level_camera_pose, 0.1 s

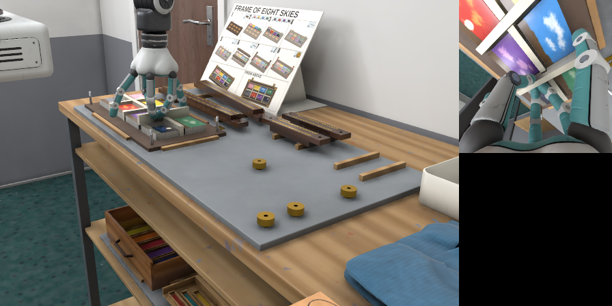R -175 308 1081, -4 100 -4, 54 -1 -84, 7, tips 0 -13 146, 90 -30 145, 7 9 147, -7 9 147, -89 -29 145. Base. Camera 369, 0 36 93, 100 0 0
R456577520496600496554499416007t500500500i500500500m500500500r500500500l500500500 B500500500

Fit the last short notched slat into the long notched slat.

R456577520496600496554499416000t500512492i501500500m494489493r505489493
